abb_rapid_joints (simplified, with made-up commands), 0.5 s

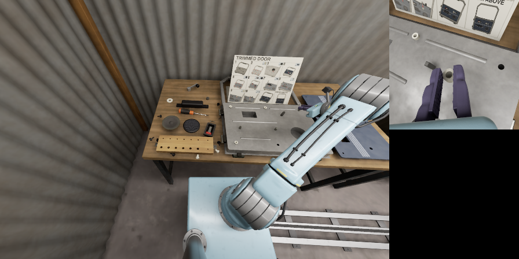R joints 48 50 -13 82 48 86 28, 531 -421 145, 72 40 -56, 49 -87 0, 16. Torso joints 488. Base. Head 0 55. Camera 12 185 665, 57 0 -82, 0 -100 0
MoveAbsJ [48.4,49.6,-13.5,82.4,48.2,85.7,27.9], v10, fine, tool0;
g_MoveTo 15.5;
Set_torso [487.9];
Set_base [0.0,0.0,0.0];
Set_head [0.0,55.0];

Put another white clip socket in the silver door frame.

MoveAbsJ [56.4,66.2,-10.5,54.5,47.5,96.4,32.0], v300, fine, tool0;
g_MoveTo 0.0;
